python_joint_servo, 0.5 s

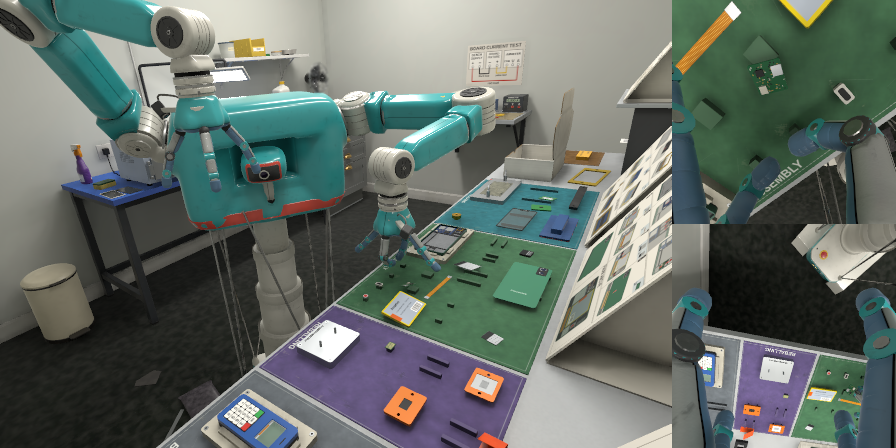R joints 142 52 -117 103 -41 73 146, 397 -136 287, 0 0 -100, 0 100 0, 126, tips 0 -73 123, 72 0 123, 0 72 123, -72 0 123. L joints 80 58 -82 117 -96 78 19, 406 200 37, 3 1 -100, 55 -84 1, 14, tips 0 14 111, 93 0 111, 0 -14 111, -97 0 108. Torso joints 427. Base. Camera 1071 -145 447, -88 29 -39, 34 94 -7
right.servo_j([2.481, 0.904, -2.046, 1.799, -0.708, 1.271, 2.553])
right.gripper.move(0.126)
right.move_thumb(0.000, -0.073, 0.123)
right.move_index(0.072, 0.000, 0.123)
right.move_middle(0.000, 0.072, 0.123)
right.move_ring(-0.072, 0.000, 0.123)
left.servo_j([1.399, 1.005, -1.439, 2.036, -1.669, 1.354, 0.334])
left.gripper.move(0.014)
left.move_thumb(0.000, 0.014, 0.111)
left.move_index(0.093, 0.000, 0.111)
left.move_middle(0.000, -0.014, 0.111)
left.move_ring(-0.097, 0.000, 0.108)
torso.move(0.427)
base.move(0.000, 0.000, 0.000)

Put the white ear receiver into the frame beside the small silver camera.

right.servo_j([2.479, 0.903, -2.047, 1.801, -0.709, 1.268, 2.553])
left.servo_j([1.434, 0.812, -1.460, 1.877, -1.686, 1.361, 0.374])
left.move_index(0.097, 0.000, 0.108)
left.move_middle(0.000, -0.013, 0.111)
torso.move(0.429)
